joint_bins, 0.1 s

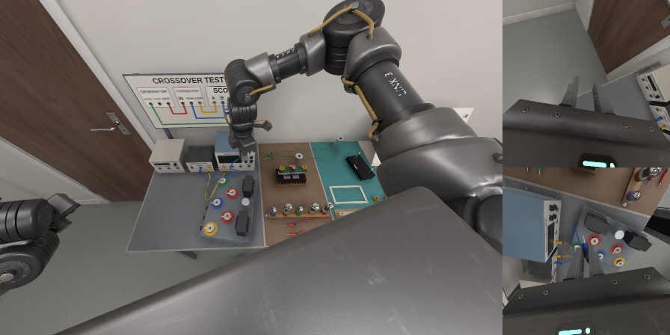R joints 103 18 -114 104 -66 7 -103, 502 -132 1120, 0 3 -100, -99 -14 0, 10. L joints 39 62 -66 138 59 -115 42, 453 426 1149, 47 38 -79, 62 -78 -1, 26. Torso joints 934. Base. Camera 117 -24 1619, 54 -20 -82, -34 -94 0

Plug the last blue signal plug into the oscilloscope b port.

128 118 126 126 128 127 110 0 128 128 128 128 127 128 128 61 128 128 128 128
